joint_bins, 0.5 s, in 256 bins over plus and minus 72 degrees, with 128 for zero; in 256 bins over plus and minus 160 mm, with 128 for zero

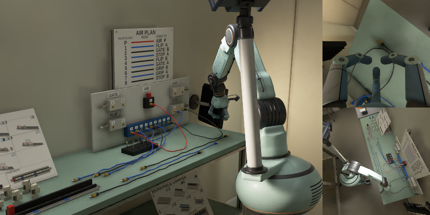R joints 34 25 105 154 -27 74, 414 -372 113, 10 -40 -91, -5 91 -40, 23, tips 0 -19 133, 17 10 132, -17 10 133. Torso joints 275. Base. Camera -790 1548 659, 63 -74 -21, -76 -65 1

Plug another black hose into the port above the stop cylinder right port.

129 140 119 128 121 133 42 128 128 128 128 128 128 128 128 128 128 128 128 128
